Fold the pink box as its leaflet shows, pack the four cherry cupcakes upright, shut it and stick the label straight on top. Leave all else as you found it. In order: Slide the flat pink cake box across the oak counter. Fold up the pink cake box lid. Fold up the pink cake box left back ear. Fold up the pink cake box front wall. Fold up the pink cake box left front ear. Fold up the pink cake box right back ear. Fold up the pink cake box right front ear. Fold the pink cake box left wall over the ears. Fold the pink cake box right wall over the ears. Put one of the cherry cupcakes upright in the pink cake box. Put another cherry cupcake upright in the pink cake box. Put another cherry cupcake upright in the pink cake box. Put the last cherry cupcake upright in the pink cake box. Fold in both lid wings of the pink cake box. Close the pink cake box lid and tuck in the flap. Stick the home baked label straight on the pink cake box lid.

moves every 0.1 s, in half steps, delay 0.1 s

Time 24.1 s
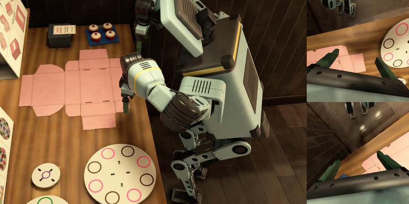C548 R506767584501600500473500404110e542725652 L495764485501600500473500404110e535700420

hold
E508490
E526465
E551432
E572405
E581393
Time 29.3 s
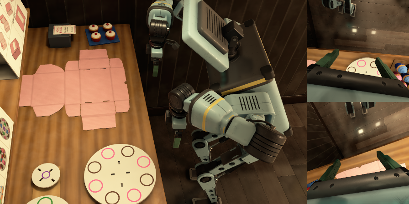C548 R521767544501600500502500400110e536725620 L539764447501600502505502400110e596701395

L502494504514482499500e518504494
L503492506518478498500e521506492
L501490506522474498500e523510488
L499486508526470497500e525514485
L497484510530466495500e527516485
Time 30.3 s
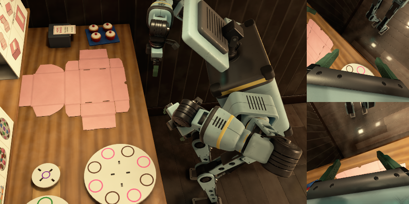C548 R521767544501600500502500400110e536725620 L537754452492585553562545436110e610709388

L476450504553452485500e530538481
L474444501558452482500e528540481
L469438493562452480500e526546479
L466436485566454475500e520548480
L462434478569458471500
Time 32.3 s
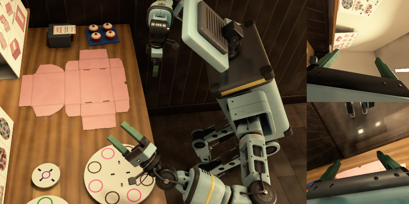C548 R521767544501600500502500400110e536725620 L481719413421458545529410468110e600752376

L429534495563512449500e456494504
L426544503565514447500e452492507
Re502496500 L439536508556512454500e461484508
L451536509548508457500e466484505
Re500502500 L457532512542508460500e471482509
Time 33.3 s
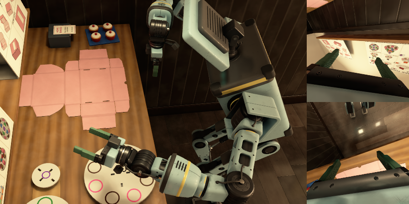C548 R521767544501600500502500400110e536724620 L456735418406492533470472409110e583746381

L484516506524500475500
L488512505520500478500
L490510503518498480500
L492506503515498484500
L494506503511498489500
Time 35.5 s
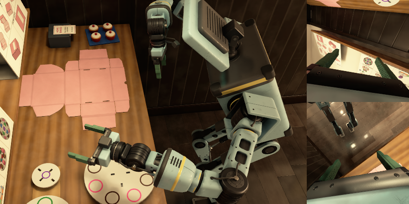C548 R531765534524592469469478408110e538728626 L452739419406508532468503405110e579744382

R534454454467548447500e511520527
R528440455466552439500e513524531
R516428458467556431500e516526535
R502418464468558423500e517522532
R487408471467558417500e522524538
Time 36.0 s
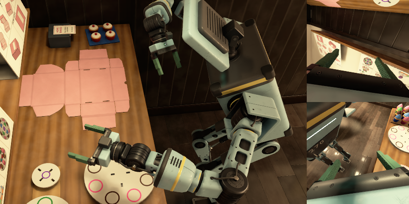C548 R538749522541557429419488443110e542733634 L452739419406508532468503405110e579744382

R468406481469558409500e522528536
R445404495468558403500e524526534
R427408509467556397500e528526537
R410420525467554393500
R398438540467550389500
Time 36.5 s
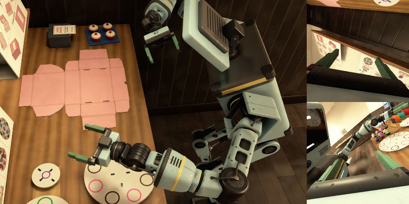C548 R524724520519502402420558485110e548740644 L452739419406508532468503405110e579744382

R387456556466546387500
R382478568464544387500
R385502578463542389500
R392526585461542391500
R403546592461540393500
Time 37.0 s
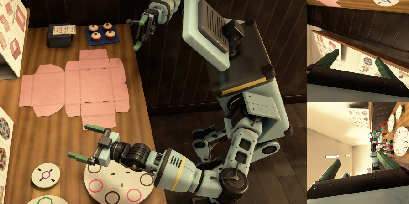C548 R494718538463479409505597476110e557746652 L452740419406508532468503405110e579744382

R417562593462538399500
R433574591462538405500
R451586587463538409500
R468590582465536415500
R483590574468534423500
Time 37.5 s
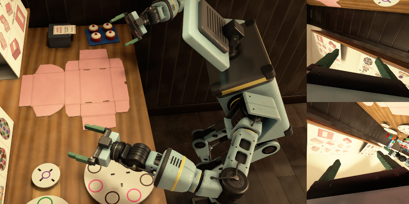C548 R475737562425505434560547435110e566749658 L452740419406508532468503405110e579744382

R497586567471532431500
R506578558474530438500
R513570549478526446500
R516562541483522453500
R518552534486520461500
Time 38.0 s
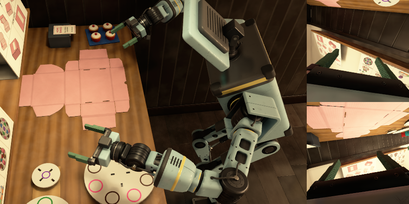C548 R476759578422538451551493414110e572750661 L452739419406508532468503405110e579744382

R517540526489516469500
R514528519492512477500
R509518511495508486500
R504510504
R500502500500500498500
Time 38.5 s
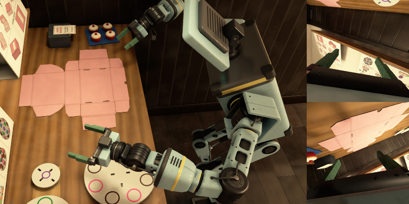C548 R480768584426551456536476410110e575751662 L452739419406508532468503405110e579744382

hold
R500498500
hold
R490502501502500500460 L499506510500498496460
R472504505504502498460 L495514527499496492460
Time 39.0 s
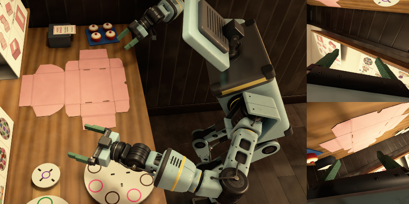C548 R479768584427552456536476410110e574751662 L452740419406508532468503405110e578744382

R458506506506504495460 L492518539499494490460
R452504507505504493460 L490522541499494488460e475510509
R441504510507504493460 L489528551498492484460
R425508514511504491460 L489536565498490480460
R411510515511506491460 L486538580498488478460
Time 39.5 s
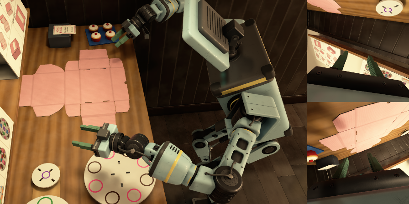C548 R466769586428558462533479408043e562750656 L450746431406520526474505404044e571745386

R407512515511506491465 L484542582498488476463
R405512516511506491500e432488445 L484544584498488476500
R403510516511506491500 L485544586498488476500
R403516516511506491500 L483546588496488476500e432486559
R405528516511506491500 L483546588496488476500e434486565
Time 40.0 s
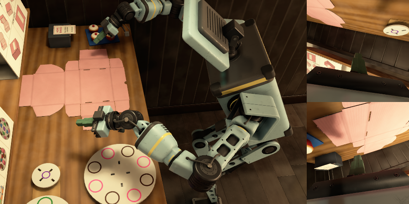C548 R441772589433568471527486405000e543748640 L446757454410541515487507401000e553744399

R415542515513508491500 L483546588498488478500e435488573
R429558511513508491500 L485550588498488478500
R446568507511506493500 L484554582498488476500
R464572506511506493500 L485564574498488476500
R478562504513506491500 L486568560498488478500
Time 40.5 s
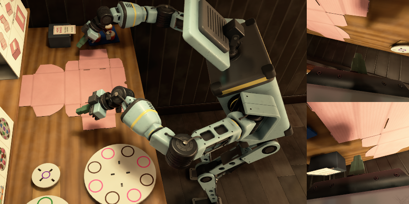C548 R422787592438577482521494402000e531751619 L441771477420560504500506400000e537743420

R488552499513506491500 L486574544498488476500e467514570
R496532498507506493500 L487572527498488476500e474512563
R498514500 L490568517498490478500
L493558509498490478500
L494550503498488478500
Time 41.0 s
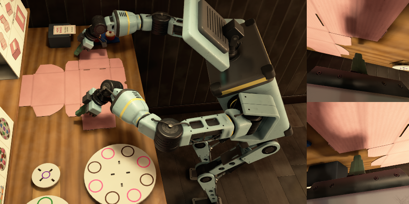C548 R420796592442581490517500401000e528753612 L438790486434575494511502401000e530748437

R500508500 L496538500498492484500
R500520500 L500532500
R500520500 L500522500
hold
hold
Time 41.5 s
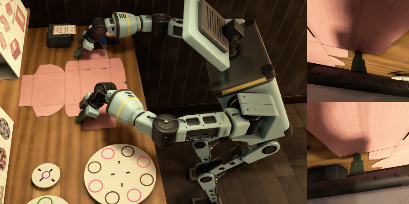C548 R420799592442581490517500401000e528754612 L437799486442581491516500401000e528751441

hold
hold
R500504500 L500504500
R500508500 L500508500
R500510500
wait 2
R526508501 L526508501
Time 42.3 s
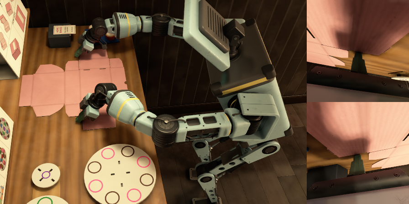C548 R420799592441580490517500401000e528755612 L437799486441580491516500401000e528751441

R553506503 L553506503e510494459
R569506505e539494587 L569506503e512490457
R571506503 L571506503
R566506501 L566506499
R564506500 L564506500
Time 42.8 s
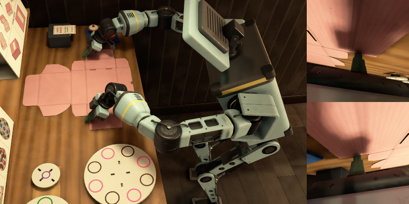C548 R433799593441580490516500401000e537754632 L451799487441580491516500401000e532750430

R568506499 L568506501
R572506501 L572508501e513492471
R572506501 L572508501e512492475
R572506501 L574508501
R570506499e538494538 L572508501
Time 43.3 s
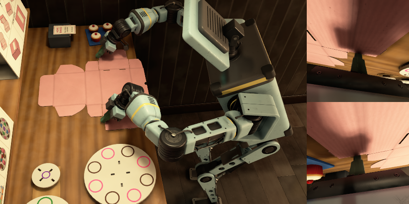C548 R451799593441580490516500401000e548754645 L468799487441580491516501401000e535748422

R568508499 L570508499
R566508499 L566508499
R558508500 L560508500
R550508501 L552508501
R538508500 L540508500
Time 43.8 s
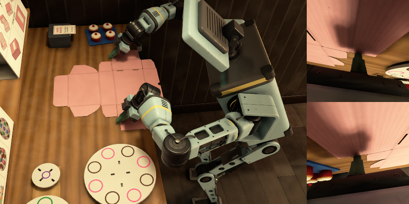C548 R467799593441580490516500401000e557753652 L484799487441580491516501401000e538749417

R526508499 L528508501e502494498
hold
hold
hold
R502502502 L506504501e500514500
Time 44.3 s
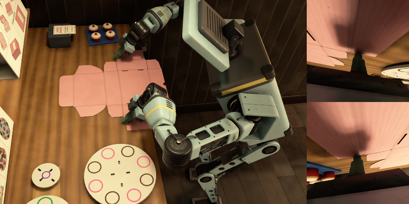C548 R471799593441580490516500401000e559753653 L488799487441580491516501401000e538748417

R502488502502498498500e502512498 L504490502e502536502
R500468500502500500500e504516496 L502470500498500498500e506542503
R498450500500500502500e503504492 L498452498e509530507
R498440500e503496490 L500444500e511522511
R500444502e503492490 L500444500e511510513
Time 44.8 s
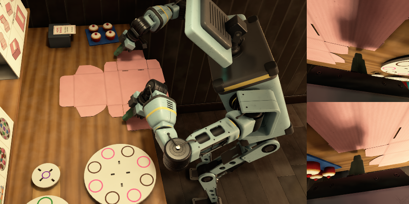C548 R471790593441580490517500401000e559754652 L489791487441580490516500401000e540756418

R500452500e503486488 L500452500500500502500e513502513
R500460500502500500500e503484488 L500460500e515500513
R500462500e505486485 L500464500e518502516
R500474500e508492483 L500474498e522508520
R500492500500500498500e508504483 L500490500500500498500e524522522
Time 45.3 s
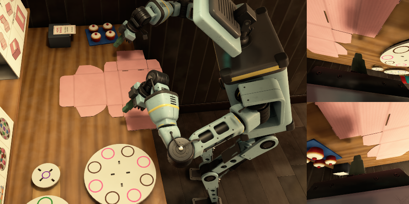C548 R471778593441580490517501401000e560751648 L489778487441580490516500401000e544756422

R500508500e505516487 L500506500e516530518
R500510500e499516494 L502510500500500498500e505522510
L500500500e500508504
Le498498502
hold
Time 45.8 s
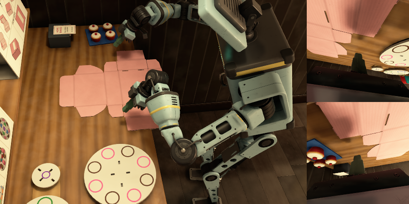C548 R471778593442581490517500401000e561753647 L489778487442581490516500401000e547761425

R511504491500506496540 L496504498508498499500
R533510469497518488540 L487508495522498496500
R549520451496528482540 L481518494531500493500
R557524444496532480540 L479520494535500492500
R558524442496532480540 L479518494536500494500
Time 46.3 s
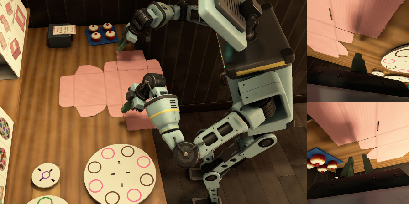C548 R479781586449586497502497400042e557756642 L486781486445584504517516403000e551765421

R560524442496530478540 L479518494536500494500
R562526439496530478540 L479518494537500492500
R562528439496530480532e472512457 L477516494537500492500
R560530442496530480500e471494467 L476514496536500494500
R555532446496532480500e471484471 L474512497536498494500e519514490
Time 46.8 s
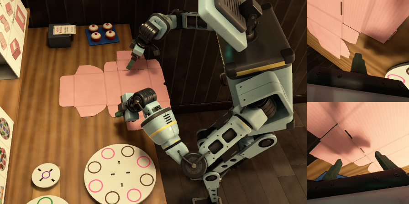C548 R496788570466594506473497404110e549759631 L480786485451581532520546414000e558771416

R550536453496532478500e475488470 L474512499535498492500
R540532462494530479500e479490474 L474506501535500492500
R529532473496524482500e486492483 L472506503536500494500
R513532489497514492500e495496494 L470502503536500494500
R504528498496504504500e507504507 L472498503536498494500
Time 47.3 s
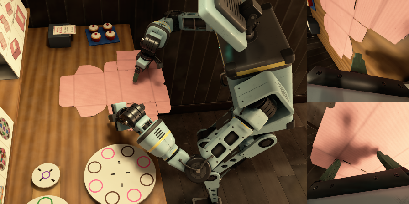C548 R507797560485598510449501414110e545756625 L472788485455569557524571434000e560774417

R500518502496500521500e516510520 L472498503537498492500
R500512500495498533500 L470498505537500492500
R500512500494498537500 L470498505536500494500
R500512500494498537500 L470498523532500497500
R498512500496498537500 L470502557524502500500
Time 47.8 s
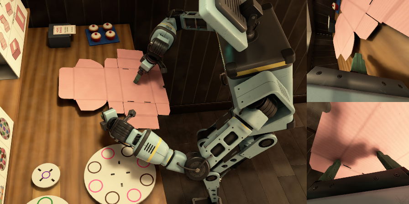C548 R507799560461592505450483415110e550759632 L465788486459549577530587461000e559779424

R498510500497498528500 L470504583517504504500
R498510500499498514500 L473506587515506507500
R496508500504496502500 L474504577515506507500
R494506503509494491500 L477502567515504507500
R492504503515492486500 L483500550513504507500
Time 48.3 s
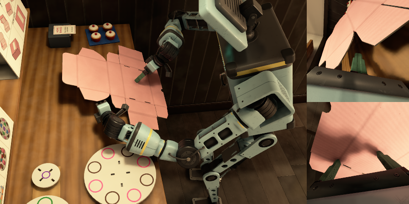C548 R507799560446584503454474415110e552761633 L458789506461533586525594475000e552780441

R492502503517490488500 L490500525
R490502505517488488500e483482488
R490502505517486488500
R490504505517486490500
R490506505517486490500
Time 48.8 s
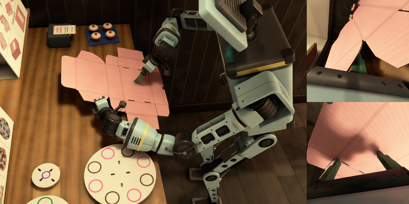C548 R505798560454588509461489408110e548757630 L456789511462529588522595479000e552780444

R491506507517486488500
R491510507517484488500
R489512507515484488500
R491514507515484488500
R489516507515480488500
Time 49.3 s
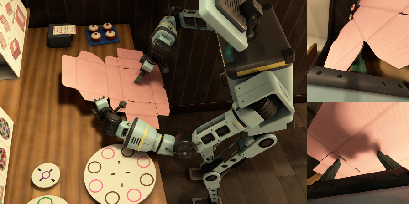C548 R503797560459590511474500403110e546754629 L457789511461529588522595479000e552780444

R485520508515474492500
R483522510514468499500
R483524510511466505500
R483528510505466510500
R483532510497468508500
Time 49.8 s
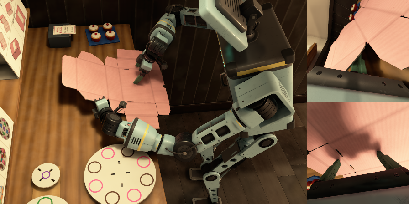C548 R499797560455589502501503400110e549752634 L457789511461529588522595479000e552780444

R485532510496474504500 L500490502500504500500
R491530511 L508470503500512500500
R491530511506494499500 L517454506502520500500
L527452509502526500500
L541454512502530500500
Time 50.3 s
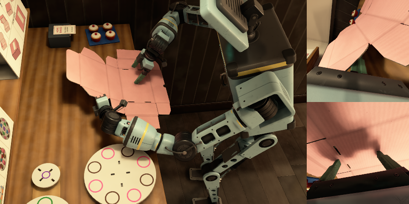C548 R498797560451587492514499401110e552752638 L460782511471528592519595478000e549777443

L552460513504532500500
R491528511504496498500 L556466512504532500500
L558474512504532500500
R493524509 L560482512500524500500e506504483
L562492512492506499500
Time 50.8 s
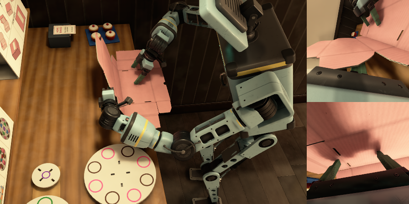C548 R498798561451587492515499401110e552752638 L475772514498524597512596476000e549775441

L563500512486494499500
L560506512486490499500
L553512511488490499500
L543514510490492499500
L535514509490494499500
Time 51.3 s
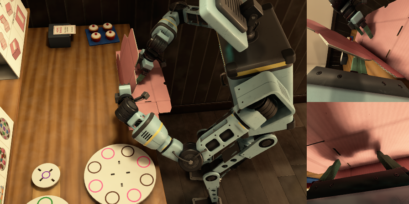C548 R498798561451587492515499401110e552752638 L491772517492535593514593466000e558783431

L527512507492496499500
L502506498490494499500
L454494481484488498500
L420490462479484496500
L410498449478482496500
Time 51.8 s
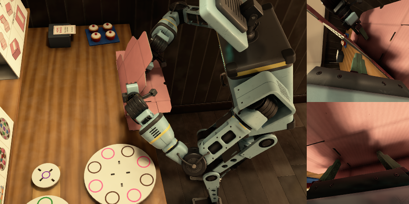C548 R498798561451587492515499401110e552752638 L490773515484546587518588457000e555778429

L418512446476482496500
L437520452473486495500
R493524509505498491500 L454528458473490495500
R493524509506498477500 L462534460473492495500
R493524509509498465500 L468544463473492493500
